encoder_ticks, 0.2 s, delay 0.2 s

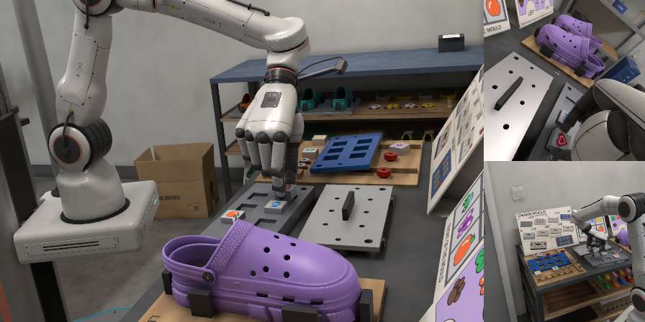R joints 14 15 101 -64 90 87, 525 -254 854, 1 0 -100, -42 -91 -1, 14, tips 21 42 176, 21 91 178, 9 64 89, -14 61 79, -31 59 72. Torso joints 333. Base. Camera 482 -1199 1224, -4 95 -31, 99 0 -11
2207,2215,3194,1320,3076,3041,14,21,42,176,21,91,178,9,64,89,-14,61,79,-31,59,72,333,0,0,2048

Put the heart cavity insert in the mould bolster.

2210,2215,3194,1325,3073,3046,0,23,63,170,25,70,171,9,64,89,-15,61,79,-31,59,73,333,0,0,2048
